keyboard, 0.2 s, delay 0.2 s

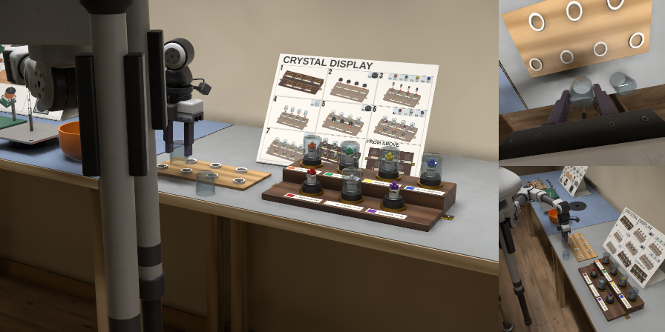R -163 469 1654, -1 100 1, 87 1 -50, 43. Base. Camera 1355, 0 29 96, 100 0 0

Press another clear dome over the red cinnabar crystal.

> d40 r8 s14 x10
